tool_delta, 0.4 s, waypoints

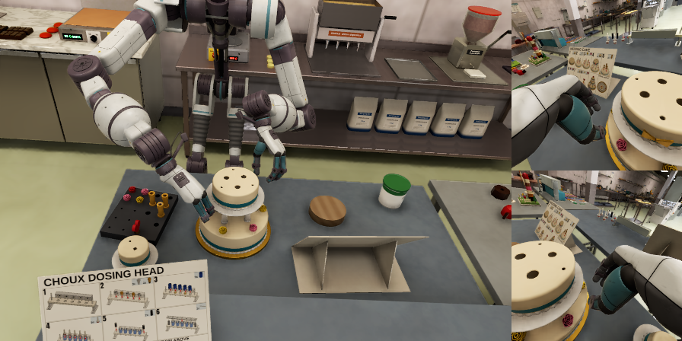R -104 834 872, 28 94 20, 61 -1 -79, 32, tips 22 32 153, 30 85 154, 6 84 154. L 94 835 1069, -19 94 -29, -82 1 58, 37, tips 22 -29 154, 30 -87 155, 6 -87 154. Base. Camera 1021, 5 61 79, 100 -8 0

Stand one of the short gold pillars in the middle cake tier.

R471415509500484502496t500503500i500497500m500497500 L459452477491500525500t500500500i500500500m500500500 B500500500
